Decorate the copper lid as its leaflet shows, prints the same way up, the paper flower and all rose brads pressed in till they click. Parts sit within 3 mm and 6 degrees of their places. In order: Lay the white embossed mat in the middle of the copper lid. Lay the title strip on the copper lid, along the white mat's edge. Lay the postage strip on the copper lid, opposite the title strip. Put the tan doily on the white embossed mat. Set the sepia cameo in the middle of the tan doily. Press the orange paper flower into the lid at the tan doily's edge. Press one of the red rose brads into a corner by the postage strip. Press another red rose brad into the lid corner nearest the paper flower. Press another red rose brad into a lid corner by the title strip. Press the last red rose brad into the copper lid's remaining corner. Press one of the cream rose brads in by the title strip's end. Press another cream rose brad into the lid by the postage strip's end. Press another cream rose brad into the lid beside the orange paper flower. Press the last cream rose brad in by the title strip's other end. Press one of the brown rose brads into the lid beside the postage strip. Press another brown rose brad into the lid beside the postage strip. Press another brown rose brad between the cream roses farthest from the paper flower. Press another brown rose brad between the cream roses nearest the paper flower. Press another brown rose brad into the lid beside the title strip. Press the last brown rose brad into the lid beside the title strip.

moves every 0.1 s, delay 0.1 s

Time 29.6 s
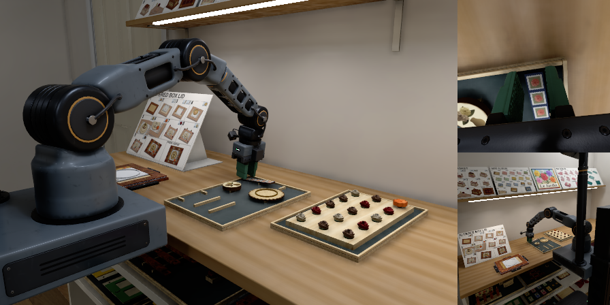C513 R514590538489599511573501568029e476499472

R500503500
hold
R500500500500500500491
hold
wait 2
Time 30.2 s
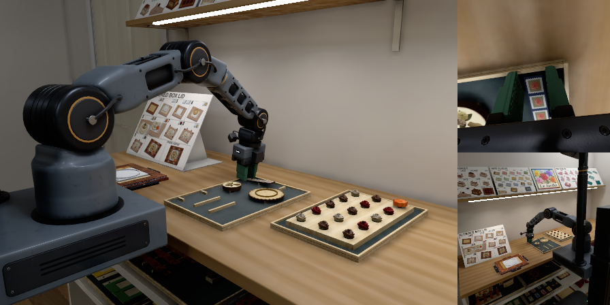C513 R514591538489599511573501568028e476500472

hold
hold
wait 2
R500494500
R499488500
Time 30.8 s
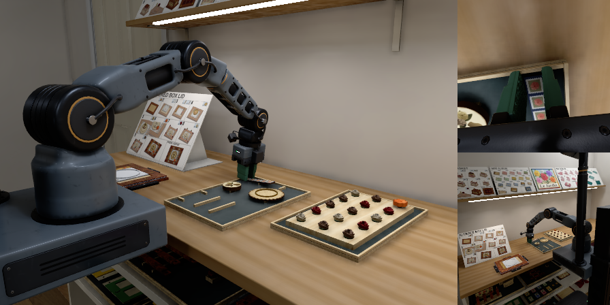C513 R514590538489599511573501568022e476499472

R495482500500497500500
R489479499500494500500
R478481499500490501500
R468486499501486501500
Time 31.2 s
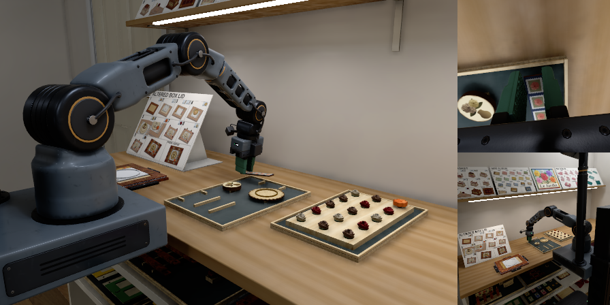C513 R510583537488599511569500572022e473492470

R461491499501483501500
R459493498501482502500
R458495498500482502500
R459496499500482502500
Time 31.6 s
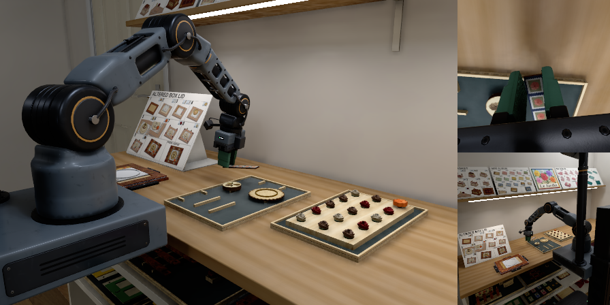C513 R494579536483598509549501587022e465483470

R459497499501481502500
R459498498501481502500
R458500497500481502500
R458500498500482502500
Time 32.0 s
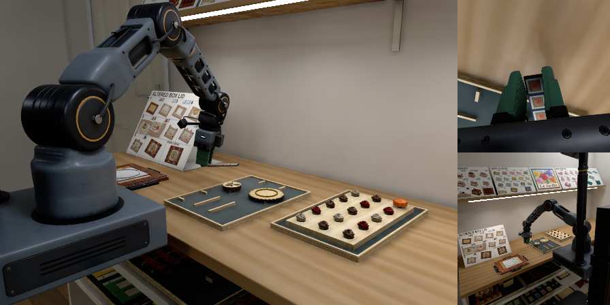C513 R473578535479598504519501598022e458479471

R459500498500482502500
R459500498500482502500
R459500498500481502500
R459500498499481502500
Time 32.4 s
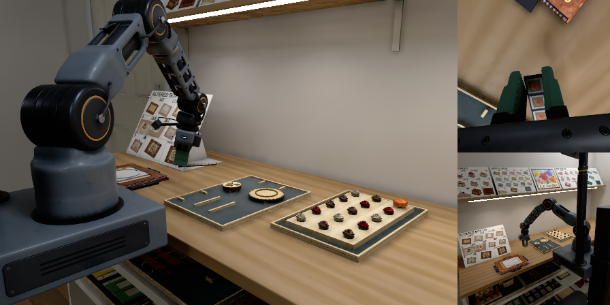C513 R458578534476597498495501600022e450476472

R459500498499482502500
R459501497500482502500
R459502497500482502500
R459502498499481502500
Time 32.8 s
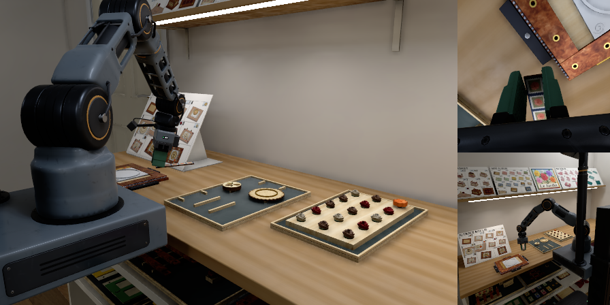C513 R440578533476597491468501595022e441476473

R459504498499481502500
R460505498499482502500
R463505498499484502500
R468506498499486502500
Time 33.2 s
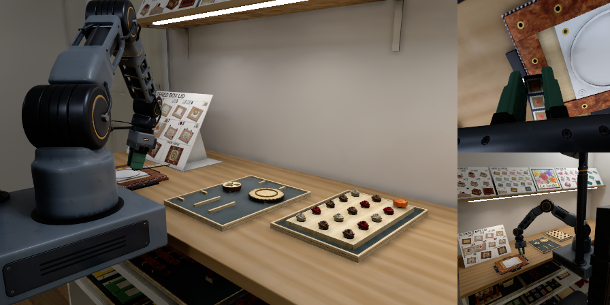C513 R423580532477596483443501582022e433478475

R477510498499489502500
R487512499499493501500
R495508500
hold
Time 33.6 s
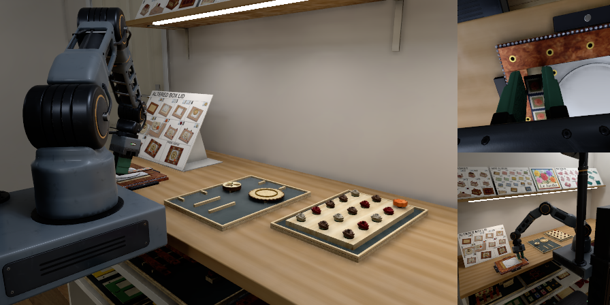C513 R414584531478595478432501573022e429482478

hold
R500500500
R500501500
R500504499
R500508499
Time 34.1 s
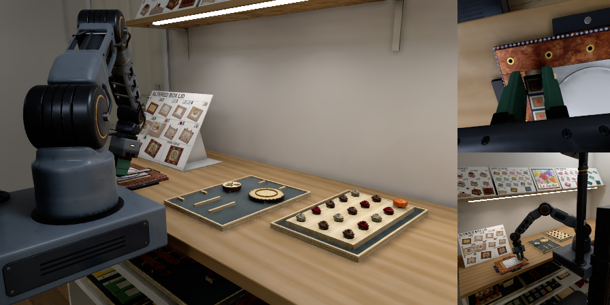C513 R414585531478595478432501573022e429482478

R500509500
R500507500
R500505500
R500504500
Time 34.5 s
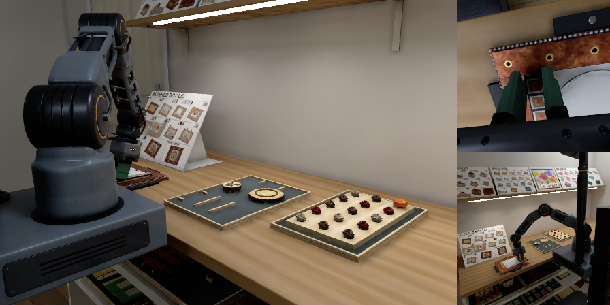C513 R414588531478595478432501573022e429484479

R501502501
R502500501
R502500501
R500501500501500500500
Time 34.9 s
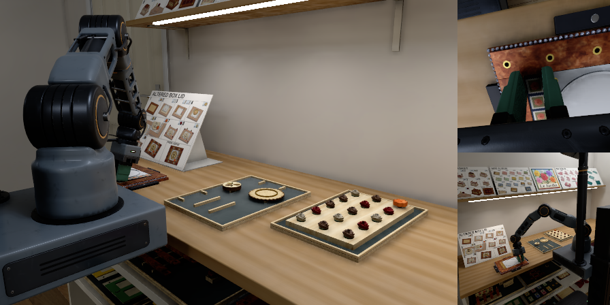C513 R414589531478595478432501573022e429484479

hold
R499500500500500499505
R500500500
R500500500500500500500
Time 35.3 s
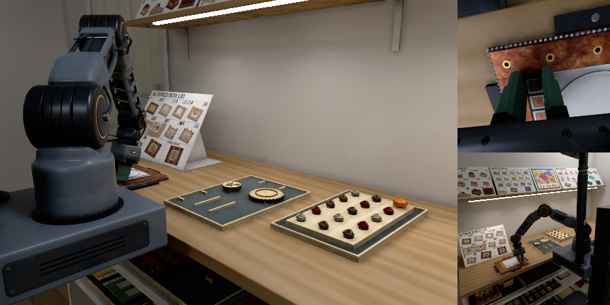C513 R414589531479595478432501573022e429484479

hold
hold
hold
hold
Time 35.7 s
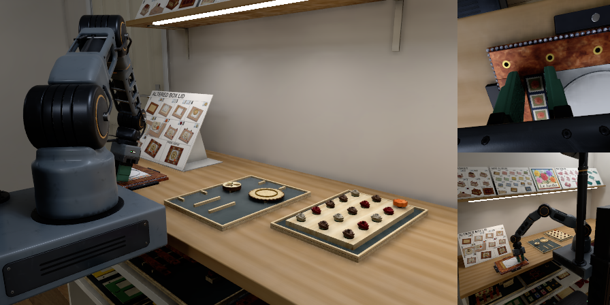C513 R414589531478595479432501573027e429484479

hold
R500491500
R502482499
R513480495501499499500
R526484491501499499540
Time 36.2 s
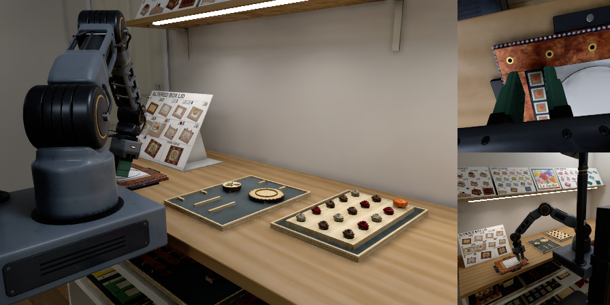C513 R416584531479596479432501573027e430480477

R540491487502498498540
R548498484502498497540
R551501483502498497540
R552501483503497497540
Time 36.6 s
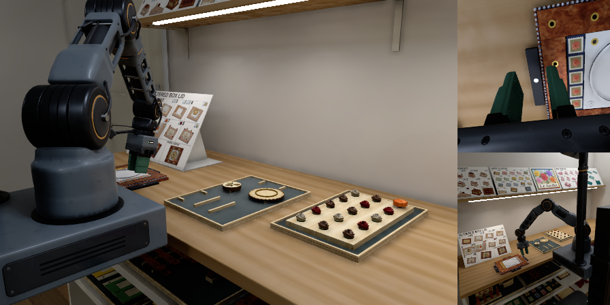C513 R435581525482597482430500571040e439474472

R552500483503497497533
R552500483503498497500
R552501483503498496500
R552501483503498496500
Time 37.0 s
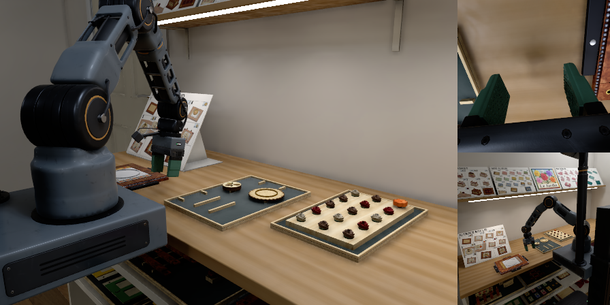C513 R458582518487598486427500569073e449471468

R552501483502497497500
R552500483502497497500
R552501483503498497500
R552501483503498497500
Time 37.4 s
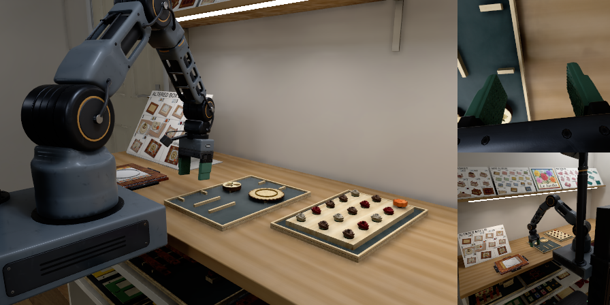C513 R480582510491599490425500566073e459471463

R552501483503498497500
R552501484503498496500
R552502484503497496500
R552503483503497497500
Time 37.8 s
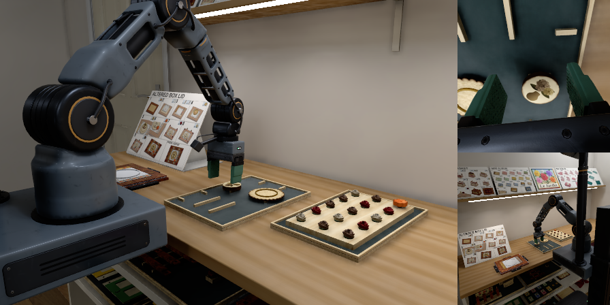C513 R503583504495600494422500563073e469472459

R550504484503498497500
R546504485502498497500
R538504488502498498500
R528504491502499498500
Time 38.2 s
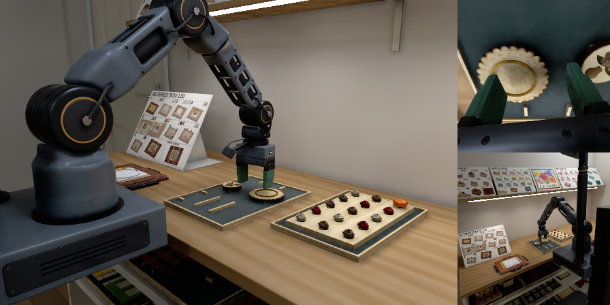C513 R522584498498600498420500561073e478477455

R515502495
hold
hold
hold
R501506500
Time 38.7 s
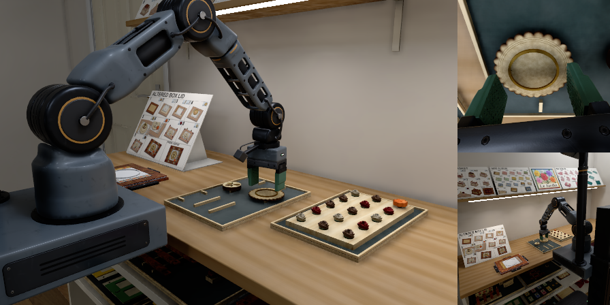C513 R526585496500600499420500560073e480478454

R501512500
R500512500
R500508500
hold
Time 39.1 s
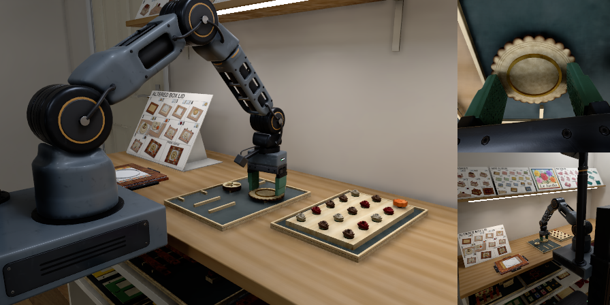C513 R526589496500600499420500560073e481480455

hold
R500500500500500500488
hold
hold
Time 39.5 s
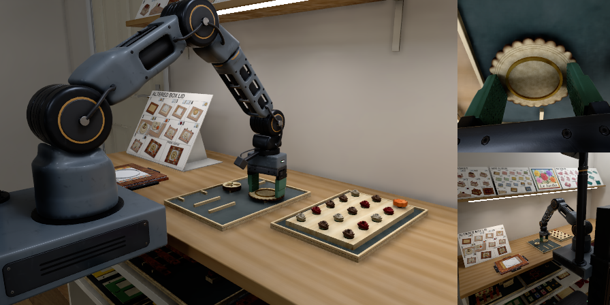C513 R526590496500600499420500560072e481481455

hold
hold
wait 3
R499494500
R498488501
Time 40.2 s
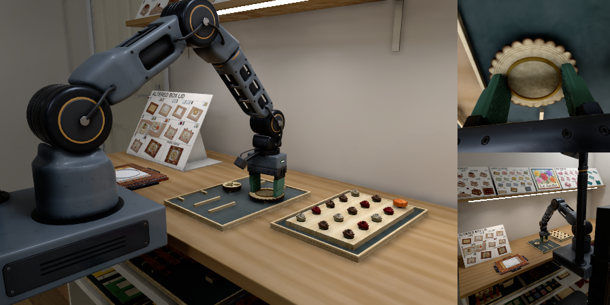C513 R526589496499600499420500560062e481480455

R494482503
R487481506
R475485512
R464491517
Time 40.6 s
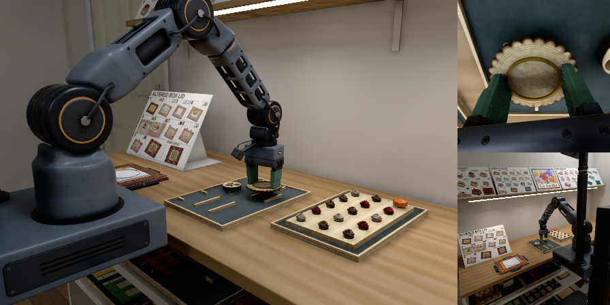C513 R522582498500600499420500560062e476475455

R456495521
R453496523499500501500
R452497523
R452498523
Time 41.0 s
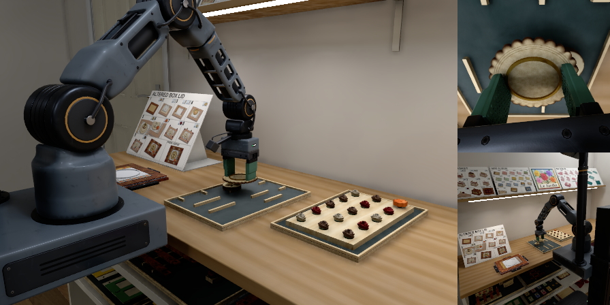C513 R500580508499600498420501560062e466471459

R451498523
R452499523
R452500523
R452500523499500501500
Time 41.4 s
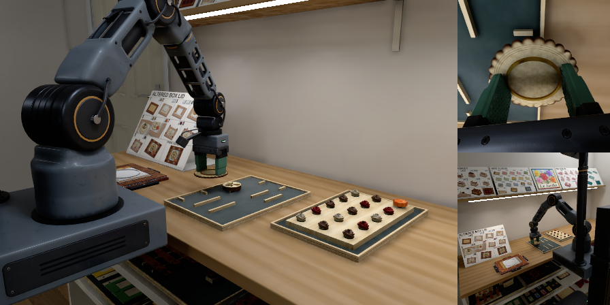C513 R482579517500600498420501560062e456469463

R452500523
R452500523
R452500523500500501500
R452499523
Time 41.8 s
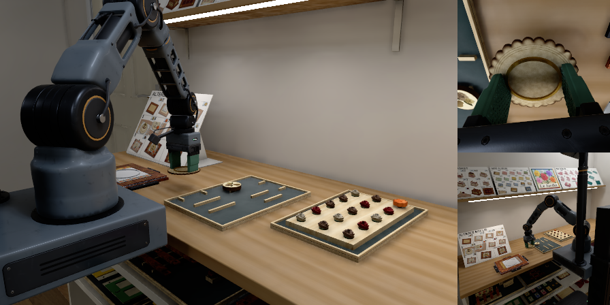C513 R461579526499600497420501560062e445471469

R452500522
R452501523500500501500
R452501523
R452501523499499501500
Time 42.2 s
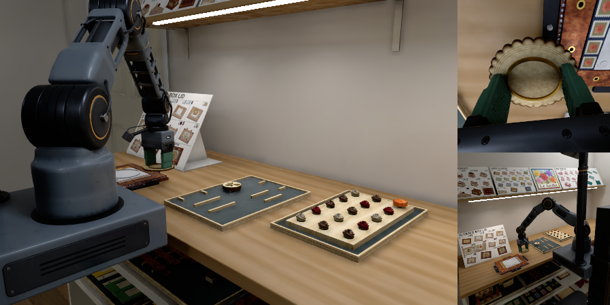C513 R440579536499600496420501561062e435476473

R452502522
R453503522
R457504521
R462505518500500501500
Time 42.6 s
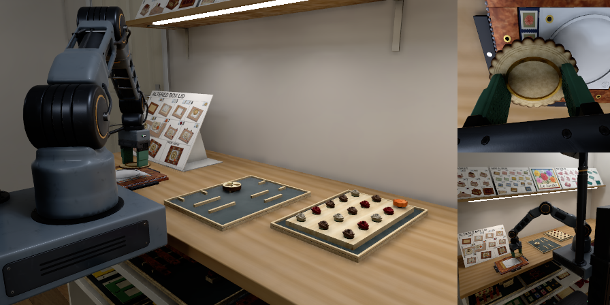C513 R417581546499600495420502560062e426484479

R473508513
R484510508
R494507503
hold
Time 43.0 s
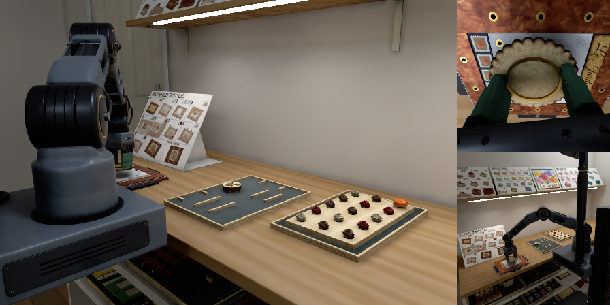C513 R409584550498600495420502560062e422490481

R500500500
hold
R501501501
R504504504
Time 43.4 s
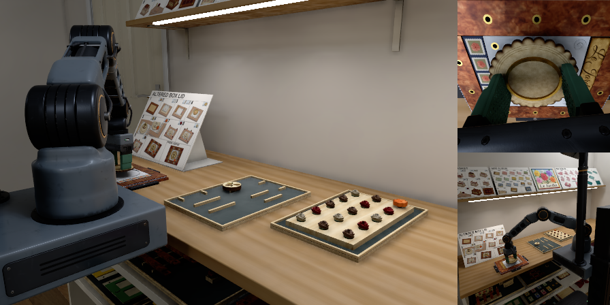C513 R409584550498600495420501560062e422490481

R506507507
R506508507499500500500
R504507505
R502506502
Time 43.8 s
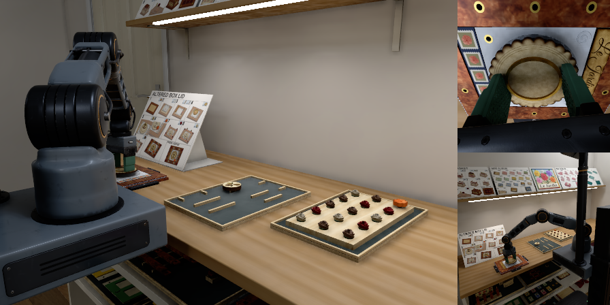C513 R411588553498600494420502560062e423494484

R501505501
R502503502
R503502503501500500500
R502502502503500498500
